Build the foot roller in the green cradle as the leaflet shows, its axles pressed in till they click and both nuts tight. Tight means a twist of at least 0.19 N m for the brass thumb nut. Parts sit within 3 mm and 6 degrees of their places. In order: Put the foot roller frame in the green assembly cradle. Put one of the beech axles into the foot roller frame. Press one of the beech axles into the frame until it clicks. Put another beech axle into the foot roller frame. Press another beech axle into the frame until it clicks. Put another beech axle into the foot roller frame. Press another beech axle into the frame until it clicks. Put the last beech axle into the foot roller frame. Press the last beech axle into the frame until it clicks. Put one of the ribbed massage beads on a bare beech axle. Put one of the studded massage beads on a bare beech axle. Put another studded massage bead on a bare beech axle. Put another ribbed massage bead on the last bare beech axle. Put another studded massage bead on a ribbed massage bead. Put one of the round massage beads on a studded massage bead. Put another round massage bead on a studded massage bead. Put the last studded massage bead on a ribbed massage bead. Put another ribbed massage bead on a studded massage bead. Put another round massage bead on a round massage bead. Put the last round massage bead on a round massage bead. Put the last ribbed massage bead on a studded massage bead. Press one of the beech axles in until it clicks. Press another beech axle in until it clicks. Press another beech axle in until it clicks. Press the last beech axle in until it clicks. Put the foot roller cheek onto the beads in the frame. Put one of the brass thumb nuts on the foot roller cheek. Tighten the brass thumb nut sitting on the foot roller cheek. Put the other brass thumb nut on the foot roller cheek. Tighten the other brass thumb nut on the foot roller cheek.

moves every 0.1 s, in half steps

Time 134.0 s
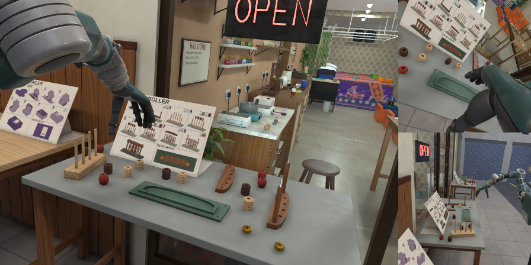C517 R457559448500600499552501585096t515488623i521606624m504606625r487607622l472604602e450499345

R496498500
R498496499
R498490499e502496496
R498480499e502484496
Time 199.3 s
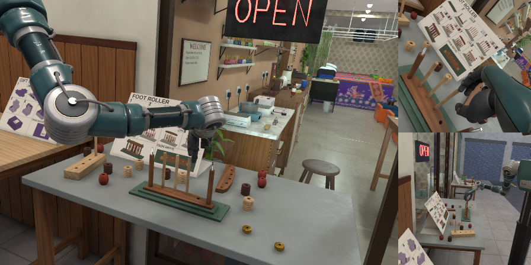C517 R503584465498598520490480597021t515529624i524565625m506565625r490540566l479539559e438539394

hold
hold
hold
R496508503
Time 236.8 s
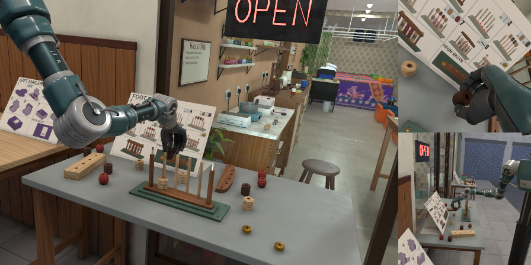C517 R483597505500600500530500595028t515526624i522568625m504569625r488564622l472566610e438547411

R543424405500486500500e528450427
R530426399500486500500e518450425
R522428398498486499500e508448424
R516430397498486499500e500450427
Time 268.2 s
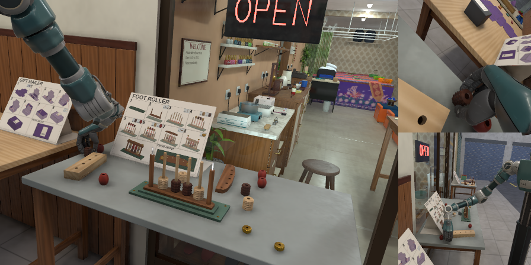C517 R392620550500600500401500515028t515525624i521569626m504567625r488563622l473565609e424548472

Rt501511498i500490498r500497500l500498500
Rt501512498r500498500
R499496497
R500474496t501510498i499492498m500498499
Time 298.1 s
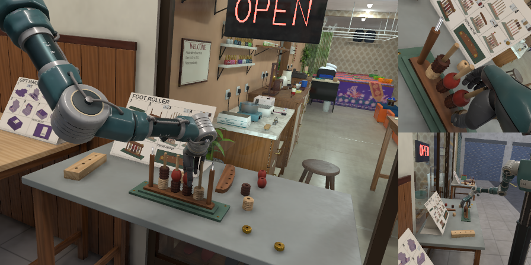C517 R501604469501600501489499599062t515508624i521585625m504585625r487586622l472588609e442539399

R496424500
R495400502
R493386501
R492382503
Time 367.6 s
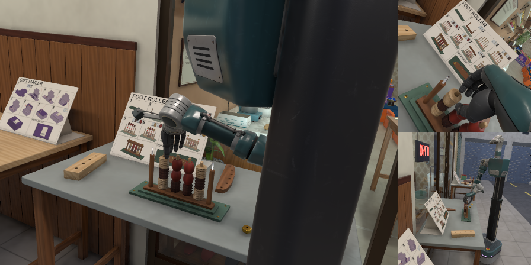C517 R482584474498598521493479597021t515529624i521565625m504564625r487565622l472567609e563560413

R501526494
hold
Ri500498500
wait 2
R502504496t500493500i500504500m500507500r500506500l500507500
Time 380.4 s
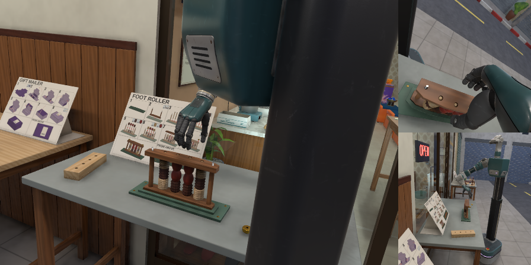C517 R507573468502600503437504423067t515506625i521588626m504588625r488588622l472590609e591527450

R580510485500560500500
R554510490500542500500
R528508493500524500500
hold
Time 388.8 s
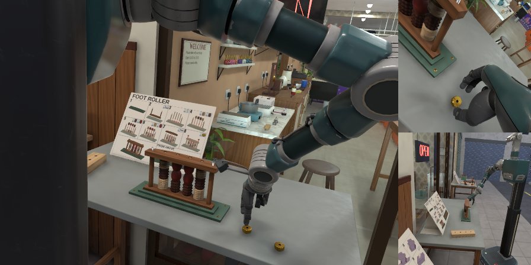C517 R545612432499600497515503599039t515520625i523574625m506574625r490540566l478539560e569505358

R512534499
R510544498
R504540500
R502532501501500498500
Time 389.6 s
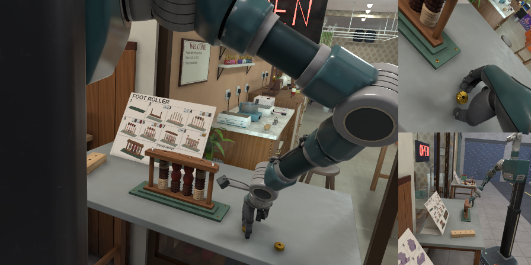C517 R546623432500600497515503599038t515520625i523573625m506573625r490540566l478539560e565515356

Ri501502501m501502501
Rt500504500i501500501m501499501
R497500496t500510500i500494501m500493501
R494496495t500509500i500492501m500492501
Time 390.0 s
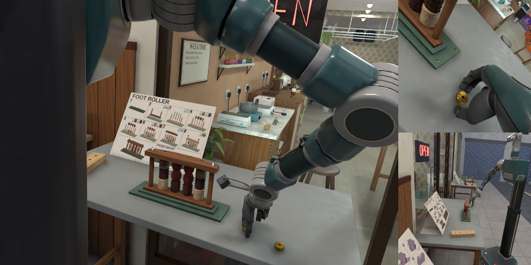C517 R547623432500600498515502599034t515523625i524572626m507572625r490540566l478539560e565514356

Rt500506498i500496499m500497499r500500499l501500499
Rt501512497i499493498m500494498r500500497l501500497
Rt501515496i499493498m500493497
Rr500500497l501500497
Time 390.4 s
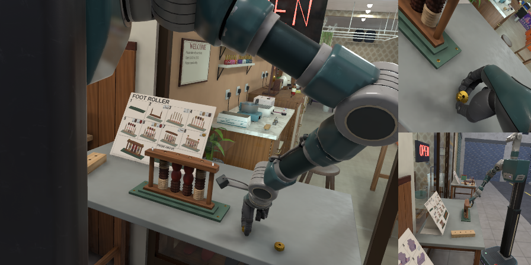C517 R546623432500600497515503599019t515532624i524566625m507566625r490540563l479539557e565514356

Ri499493499r500500497l501500497
Rt501511497i499493498m499493498r500500497
Rr500500497l500500498
R497494501r500500497l500500498
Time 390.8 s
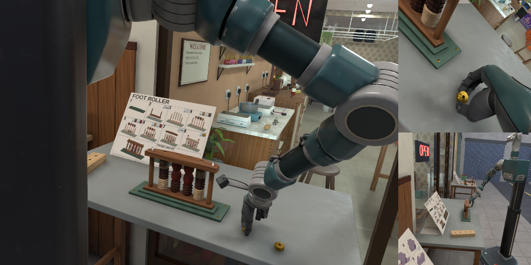C517 R546623432500600497515503599018t515531624i523565625m506565625r490540560l479539554e565514356

R491474500500498500500
R479452503500496500500r500501498l500501498
R444440506500488500500e522458519
R409438510500480500500e519468529
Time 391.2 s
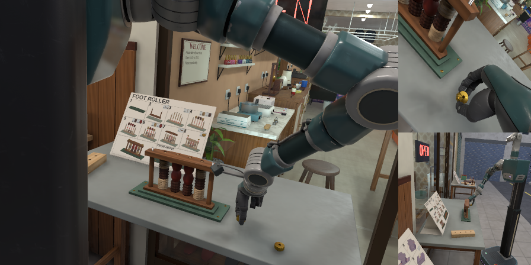C517 R539613433500600497510503599018t515531624i523565625m506565625r491540558l479540552e568508357

R388438513500474500500t501512496r499501499l500501499e514480536
R384438515500474500500e510492536
R386436516500474500500
R389436520500472500500m500495498r500502499l500501499
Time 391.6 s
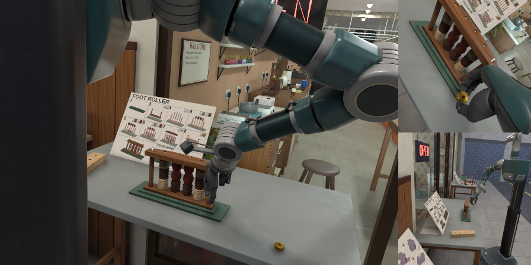C517 R516600437501600497491503600018t515531624i523565625m506565625r490541557l478541551e570507364

R390436530500472500500
R395434543500472500500
R403432555500472500500
R411434566499472502500
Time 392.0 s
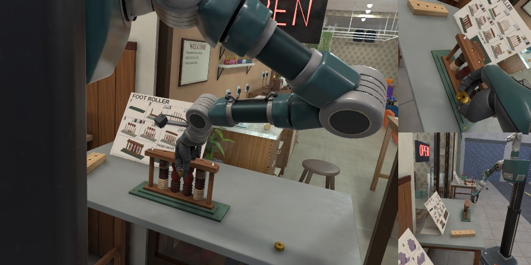C517 R495586446501600497471503596018t515532624i523565625m506565625r490543556l478542550e567517373

R418436578499474502500
R425436586500474500500
R431434593502474501500
R433438594502474501500
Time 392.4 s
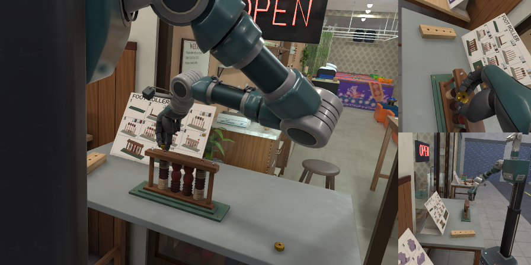C517 R480573465502600497453503588018t515532624i523565625m506565625r490543556l478542550e558529392

R436452591500476500500
R441472582500478500500
R461506554502484501500
R483532523
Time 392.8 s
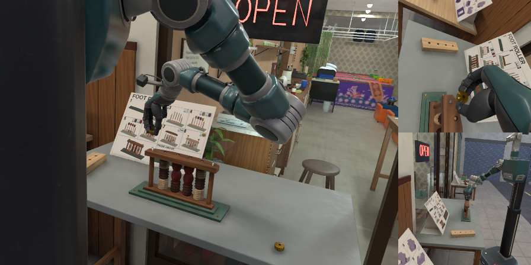C517 R470571480502600497441504581018t515532624i524565625m506565625r490543556l478542550e547534410

R497530501
hold
hold
R496500498500500500500
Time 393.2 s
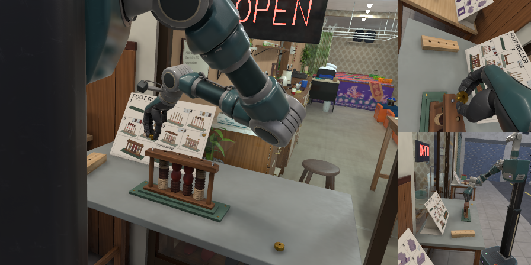C517 R470573480502600498441503581018t515532624i524565625m506565625r490543556l478542550e547535409

R496502498
R499512497
R502524496
R502530496
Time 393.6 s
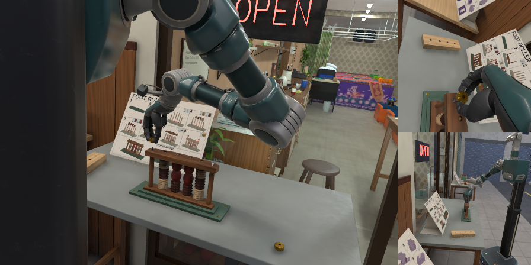C517 R470577480502600498441503581018t515532624i524565625m506565625r490543556l478542550e546536408

R499526497
R496514498
R496504498
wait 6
R500500496
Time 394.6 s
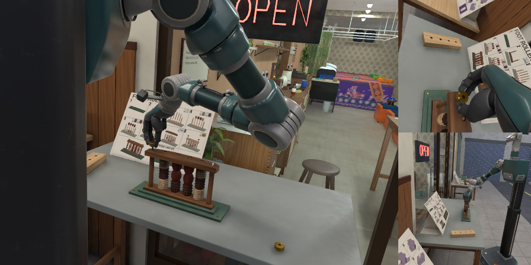C517 R470579480502600498441503581018t515532624i524565625m506565625r490543556l478542550e546537407

R500502496
R499504497
R498506499
R498508499
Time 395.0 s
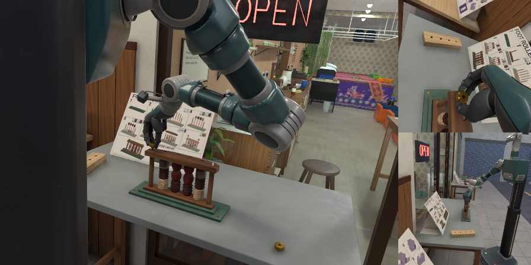C517 R470580479502600498441503581018t515532624i524565625m506565625r490543556l478542550e546537406

R499508497
hold
hold
Rt500511497m500494498
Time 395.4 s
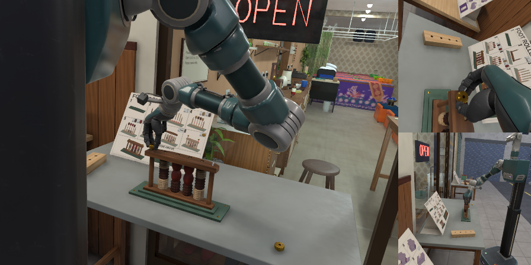C517 R470582479502600498441503581018t515532623i524565625m506565625r490543556l478542550e546537406

hold
hold
R499504497
R499506497
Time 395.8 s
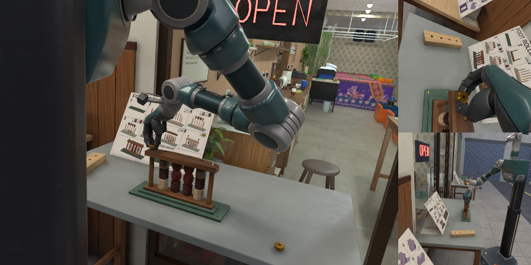C517 R470582479502600498441503581018t514532624i524565625m506565625r490543556l478542550e546537406

R497506496
R499504497
hold
hold
R499502497500522500500
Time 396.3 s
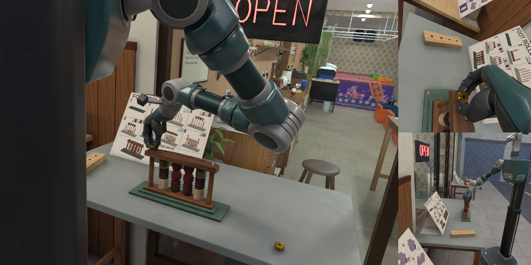C517 R470582479502600498441503581018t514532624i524565625m506565625r490543556l478542550e546537406

R499502497500546500500
R497504496498570499500
R499504497498584499500
R498502499500590500500
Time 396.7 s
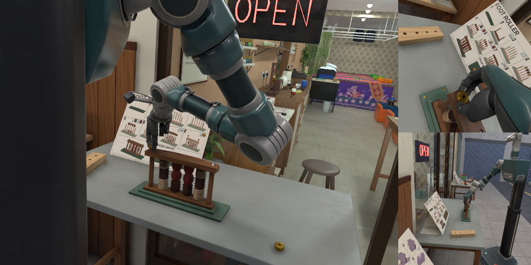C517 R470582479500600497480503598018t514532623i524565625m506565625r490543556l478542550e537546402

R498502499500592500500e415554497
R500502500499592497500
R500502500499590497500t503512497
R501502498499580497500
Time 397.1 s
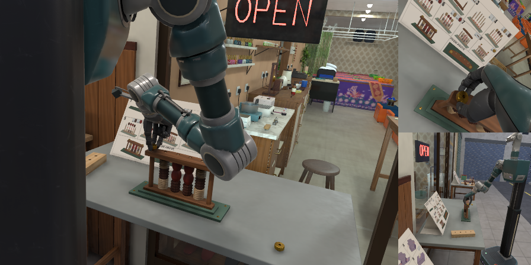C517 R469582480498600497542503590018t514531624i524565625m506565625r490543556l478542550e519556403

R501502498501564498500
R501502498501538498500
hold
hold
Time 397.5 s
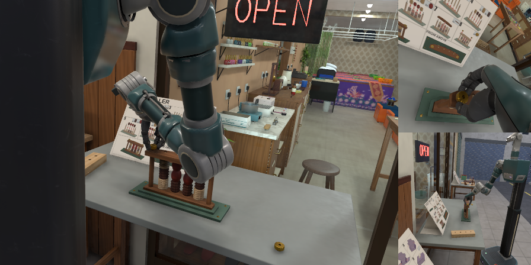C517 R469582480498600498567503574018t515531624i524564625m506564625r490543556l478542550e509558404

Rt501510497i499496499m500496499
Rt500503499i500499500m500499500
R501500498t500499500i500501500m500501500
Rt500499500m500502500
Rt500499500i500502500m500503500
Rt500499500i500503500m500503500
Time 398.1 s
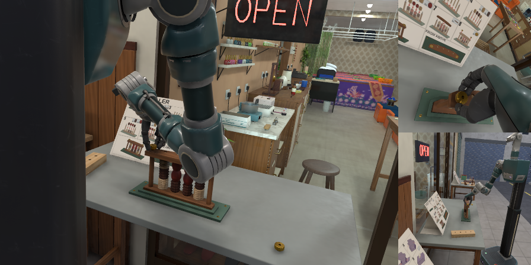C517 R470582480498600498567503574023t515528624i524566625m506566625r490543556l478542550e509558404

R496500498500500500500t500494500i500506500m500506500r500499501l500499501
Rt500490500i500508500m500508500r500497503l501497503
Rr500498506l500499504
Rt500495500r500499504l501498504
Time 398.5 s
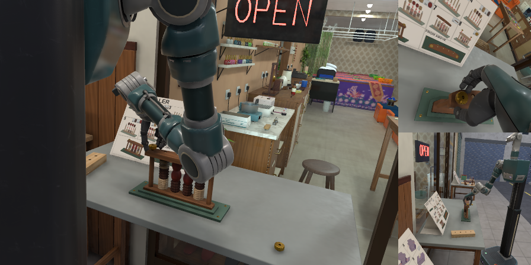C517 R470582480498600498567503574039t515520624i524574625m506574625r490540559l478540553e509558404

Rt500499500r500500503l500499505
R499498497r500500502
Rr500500502l500501503
R499490497r500500502l501500502
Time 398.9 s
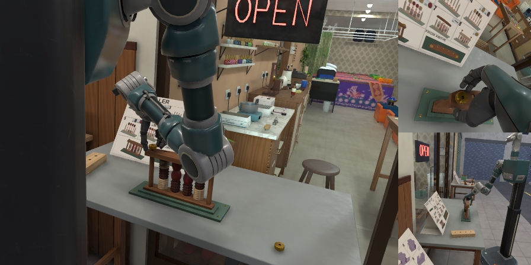C517 R470582480498600498567503574041t515518624i524575625m506575625r490540563l478539558e509558404

R496482498500496500500r500500502
R496480498500476500500r500500502e530488508
R499484497500454500500r500500502
R499488497500442500500
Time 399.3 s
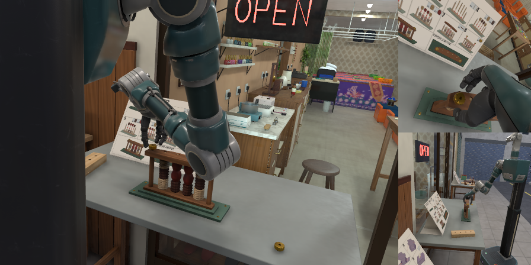C517 R470579480498600498554503584041t515519624i524575625m506575625r490540565l479539559e515556405

R499494497500444500500
R497498496500464500500
R497500496500486500500
hold
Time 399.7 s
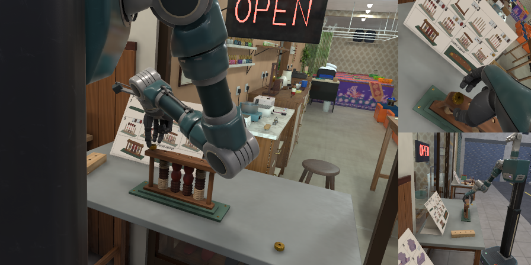C517 R470578479499600497530503595041t515519624i524575625m506575625r490540566l479539559e522554403

hold
R498498499500472500500
R499498497500442500500
R501498498500416500500e589450500
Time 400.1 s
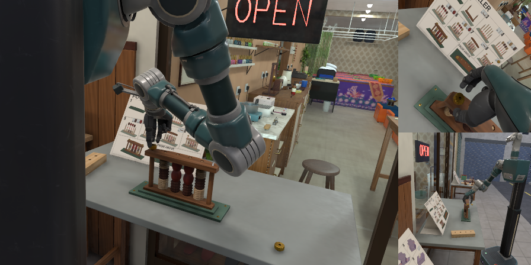C517 R470578480500600497511503599041t515519624i524575625m506575625r490540566l479539559e528551403

R499498497500402500500
R499498497502392501500
R497498496501390503500
R498496499499390502500
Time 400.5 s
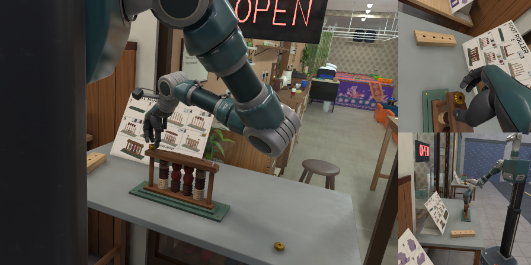C517 R470578479503600497442504581041t515519624i524575625m506575625r490540566l479539559e545538406

R499496502499394502500
R499496502501408503500
R498498499501426503500
R499498497500456500500
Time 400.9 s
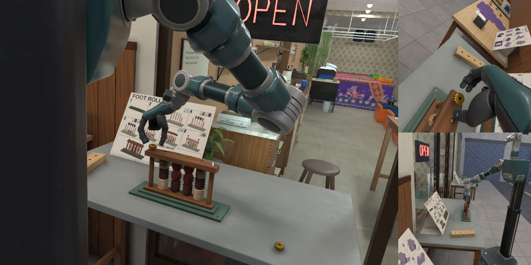C517 R470578480503600499404503528041t515519624i524575625m506575625r490540566l479539559e548529415

hold
hold
hold
R498500499500474500500
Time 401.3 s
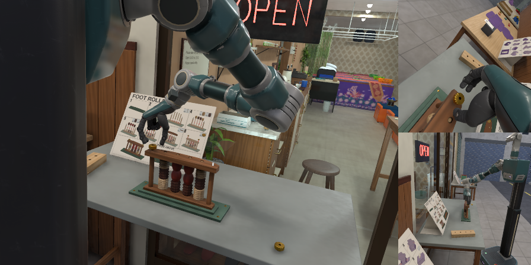C517 R470578480503600499402503521041t515519624i524575625m506575625r490540566l479539559e547529416

R498500499500444500500
R497500501500416500500
R496500498500400500500
R496500498500392500500
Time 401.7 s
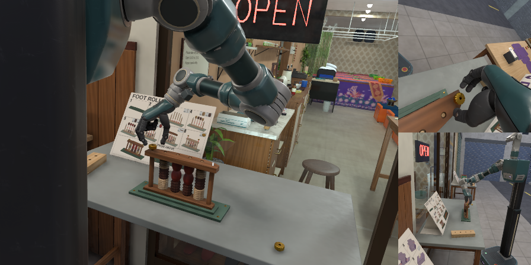C517 R470578480503600501405503468041t515519624i524575625m506575625r490540566l479539559e541528426

R497500496501390498500
R497498496501390498500
R497498496501392498500
R496498498501406498500e451462556
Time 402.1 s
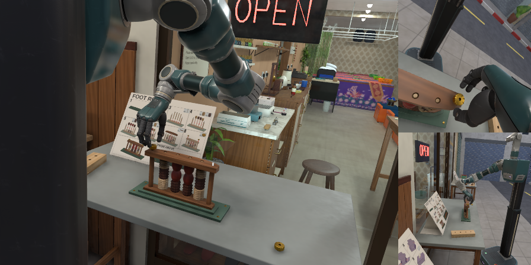C517 R470578480500600503454503411041t515519624i524575625m506575625r490540566l479539559e528524439

R496500498499426497500e467450551
R501498498499458497500
hold
R499500497500498500500
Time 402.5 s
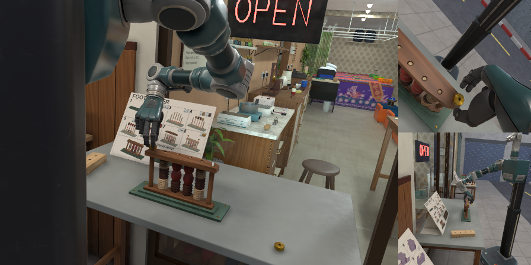C517 R470578480500600503488503401041t515519624i524575625m506575625r490540566l479539559e524518445

hold
hold
hold
hold
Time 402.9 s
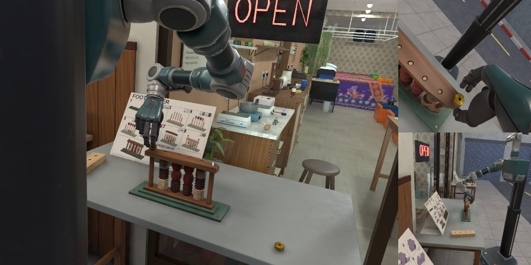C517 R470578480500600503488503401041t515519624i524575625m506575625r490540566l479539559e524518446

R498512499t500505500i500496500m500495500
R497524501t500511500i500490500m500490500
R497520501t500512500i500489500m500489500
Rt500501500i500501500m501500500
